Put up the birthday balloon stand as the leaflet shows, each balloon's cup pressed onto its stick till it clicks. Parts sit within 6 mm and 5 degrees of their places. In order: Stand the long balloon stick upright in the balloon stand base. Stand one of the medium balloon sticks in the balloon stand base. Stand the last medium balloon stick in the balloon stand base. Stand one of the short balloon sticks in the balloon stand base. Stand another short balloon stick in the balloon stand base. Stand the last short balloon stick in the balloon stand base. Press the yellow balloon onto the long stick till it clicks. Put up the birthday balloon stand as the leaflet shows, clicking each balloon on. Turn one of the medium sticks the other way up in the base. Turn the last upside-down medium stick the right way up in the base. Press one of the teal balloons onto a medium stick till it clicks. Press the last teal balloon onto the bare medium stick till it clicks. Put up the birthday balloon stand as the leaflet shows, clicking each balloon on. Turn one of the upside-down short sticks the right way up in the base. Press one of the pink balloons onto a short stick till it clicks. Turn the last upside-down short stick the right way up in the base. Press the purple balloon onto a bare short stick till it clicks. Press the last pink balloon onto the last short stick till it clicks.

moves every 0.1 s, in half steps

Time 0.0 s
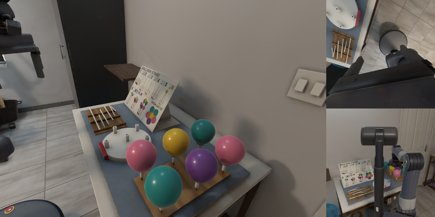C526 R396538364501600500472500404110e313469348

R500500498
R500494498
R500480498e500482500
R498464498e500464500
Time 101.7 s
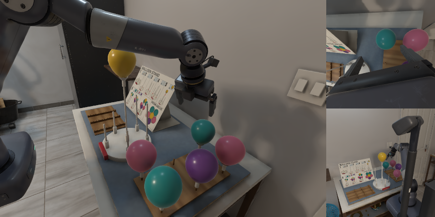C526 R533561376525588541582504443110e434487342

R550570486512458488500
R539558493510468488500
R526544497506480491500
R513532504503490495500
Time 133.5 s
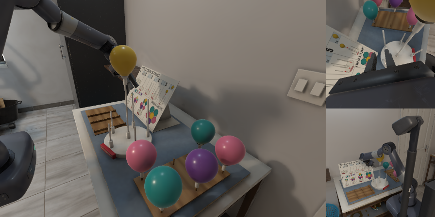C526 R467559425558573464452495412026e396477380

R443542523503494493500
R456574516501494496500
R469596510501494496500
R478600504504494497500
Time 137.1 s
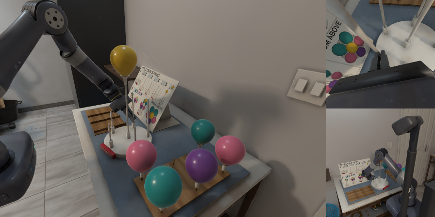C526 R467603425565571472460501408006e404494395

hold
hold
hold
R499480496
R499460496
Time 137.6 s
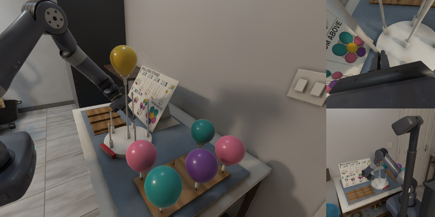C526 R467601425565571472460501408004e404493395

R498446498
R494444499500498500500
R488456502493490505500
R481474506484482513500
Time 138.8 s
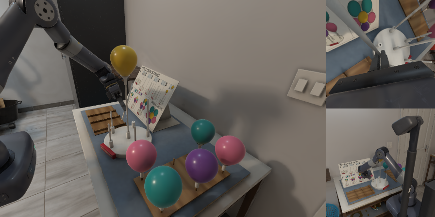C526 R456593431552579468522451416006e398489394

R474512511461456532500
R473512509463454531500
R473512509464454533500
R473512509464456533500
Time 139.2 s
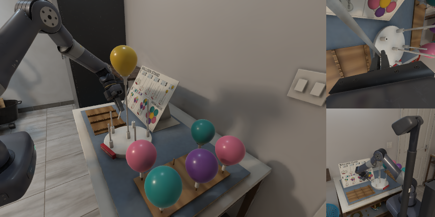C526 R449596434544580461564441451006e398494398

R475512509465456531500
R475510507466456533500
R475510507464456533500
R475512509464456533500
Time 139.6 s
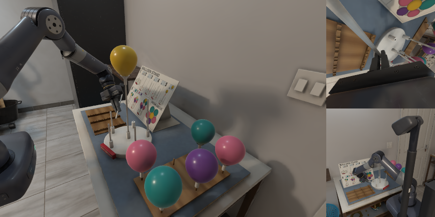C526 R444599436539579453587451490006e397499402

R476516511464454533500
R477516508466456533500
R477516508468458533500
R479518506469462530500
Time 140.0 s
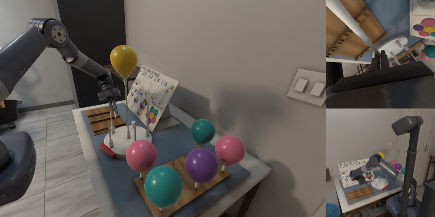C526 R439603439537575445592477531006e395506408

R483522505472466526500
R487528505479472520500
R490538502487482515500
R494548499491490508500
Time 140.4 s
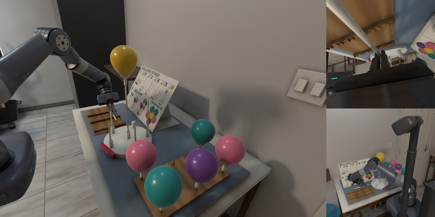C526 R435609440537571440586498551006e394514412

R498544498
R500530498500498502500
R500514498
hold
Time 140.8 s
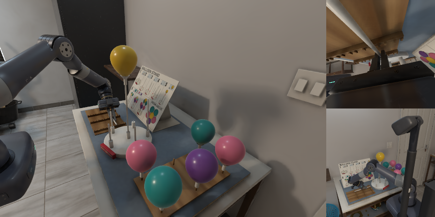C526 R435617440537571440584500553006e394519414

hold
hold
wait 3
R500498498500500500520
hold
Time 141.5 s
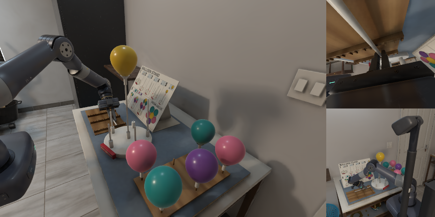C526 R435617440537571440585500553013e394519414

hold
R499498496
hold
hold
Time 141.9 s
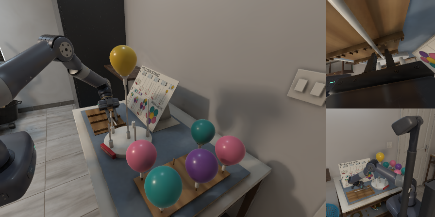C526 R435617440537571440585500553026e394519414

R497490505
R489476516
R480466524502508500500
R474462525504518499500
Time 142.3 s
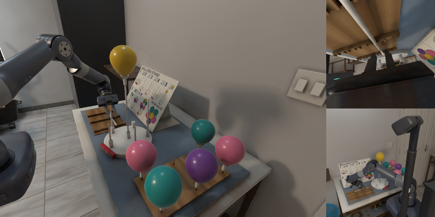C526 R433613443536571440586500552026e393518414

R475466519506528499500
R478476510508538500500
R480484502509548502500
R480486500511556502500
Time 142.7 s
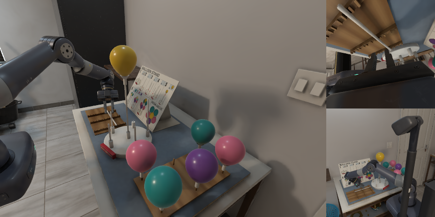C526 R427607447515575436598498521026e395520414

R479488498510562500500
R480488500510564500500
R482490499509562502500
R482490501509562502500
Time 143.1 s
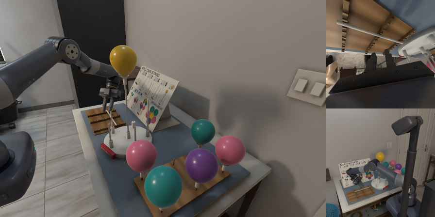C526 R423605447485580441597499475026e402520412

R484492501509564502500
R484492503507566503500
R487492507505564503500
R487492509505562503500
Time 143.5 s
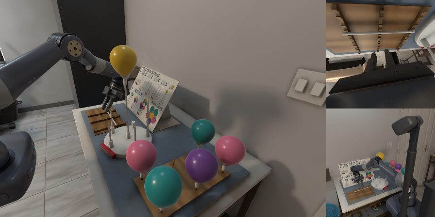C526 R420603449459581458574503433026e408516407

R489492508505564505500
R490492510503566506500
R492492512503564506500
R492492514503564506500
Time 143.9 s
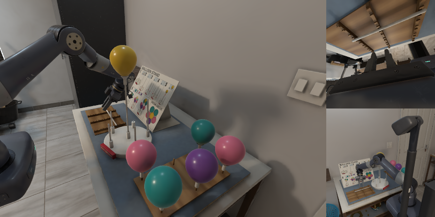C526 R418602452442580485534507406026e413510401

R494492513503564506500
R497490515501562506500
R499490515501564506500
R501492514501564506500
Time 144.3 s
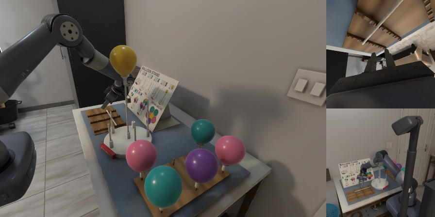C526 R418601455438577515486508401026e415502395

R502492512499562506500
R504494511500564508500
R508494511500562508500
R510494510500560508500
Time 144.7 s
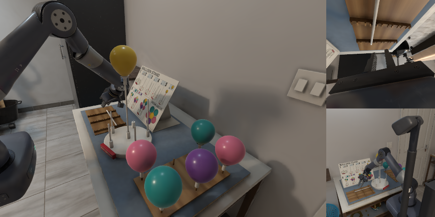C526 R419600458447574542443505418026e415495389

R512496510501554508500
R511498506501546508500
R511502504499536506500
R509510502499528504500
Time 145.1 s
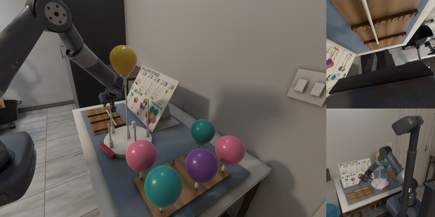C526 R422600460459571557419501441026e413491386

R504516501501520504500
R502520500500510502500
R500518498500504500500
hold
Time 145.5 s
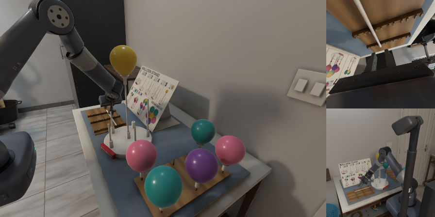C526 R422604460462571560415500447026e414493387

hold
R500498498
hold
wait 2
R498516502500500500493
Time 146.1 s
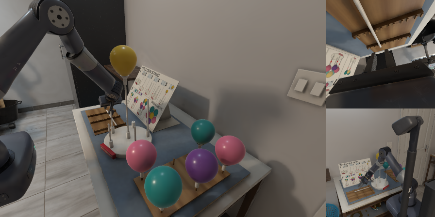C526 R422604461462571560415500447026e414493387

R497536505
R495548507500500502500
R495546507
R496538503
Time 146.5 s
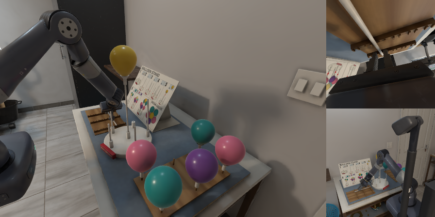C526 R422615462462570560415499447019e417500392

R496526501
R498514498
hold
hold
R500496498500500500481
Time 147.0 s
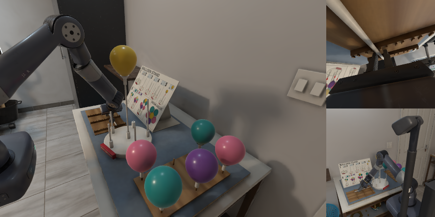C526 R421617463462570560415499447019e417503394

hold
hold
hold
hold
hold
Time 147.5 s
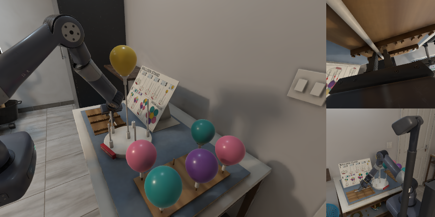C526 R421617463462571560415499447015e417503394

hold
hold
hold
hold
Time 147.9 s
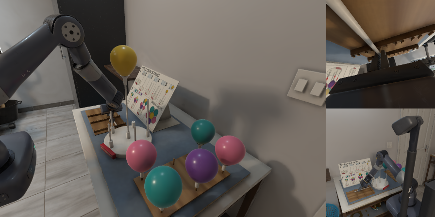C526 R421617463462571560415499447006e417503394

hold
hold
R499482496
R501462496
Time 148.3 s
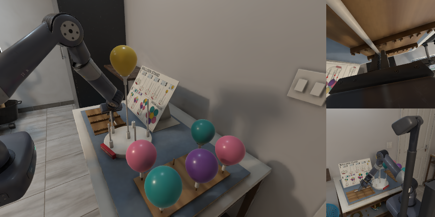C526 R421615463462570560415499447006e417502393

R507448493495500497500
R514444487487498494500
R528448478475494488500
R543458467466494480500
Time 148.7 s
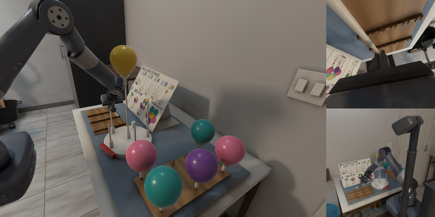C526 R426604459465580549417498445006e413493388

R553466455454494474500
R560470450448494471500
R565472447445496468500
R565476447445498466500
